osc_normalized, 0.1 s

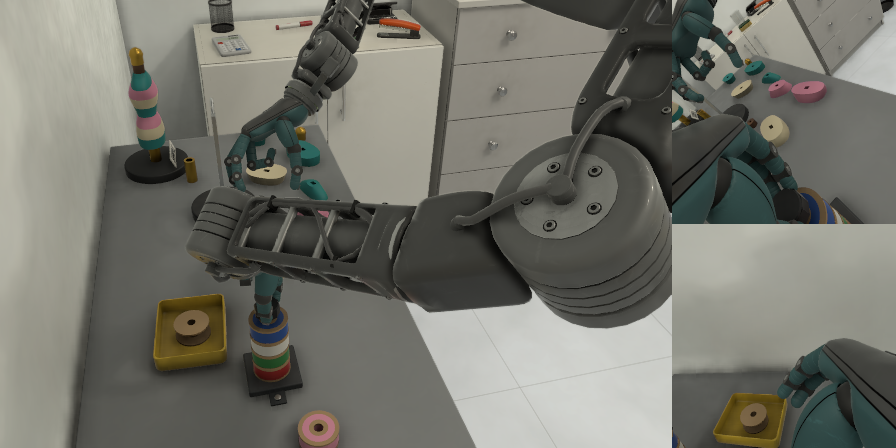R 364 -154 200, 16 63 -76, 97 -24 0, 68, tips 15 5 125, 24 88 125, 6 88 125, -10 40 66. L 414 47 137, 1 0 -100, 34 94 1, 24, tips 16 -26 124, 23 -65 125, 6 -66 125, -11 -43 56. Base. Camera 517 650 702, -26 -77 -58, -95 31 0

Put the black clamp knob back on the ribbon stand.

[0.000, 0.000, 0.000, 0.000, 0.000, 0.000, -0.42, 0.000, 0.000, 0.000, 0.000, 0.000, 0.000, 0.000, 0.000, 0.000, 0.000, 0.000, 0.000, 0.001, 0.002, -0.001, -0.005, -0.009, -0.315, 0.80, 0.000, 0.000, 0.000, 0.000, 0.000, 0.000, 0.000, 0.000, 0.000, 0.000, 0.000, 0.000, 0.000, 0.000, 0.000]
